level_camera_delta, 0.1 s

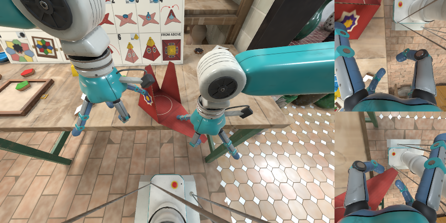R 113 333 137, 12 99 -11, -70 1 -71, 36, tips 0 -25 111, 96 0 109, 0 25 111, -101 0 103. L -133 243 168, -8 100 -6, 71 2 -70, 36, tips 0 25 111, 96 0 109, 0 -24 111, -93 0 111. Base. Head 0 55. Camera 1161, 0 82 57, 100 0 0

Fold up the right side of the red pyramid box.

R501503499498500498501t500499500i500500500m500501500r504500501 L514519516500500500499t500499500i500500501m500500500r497500497 B500500500 E500500
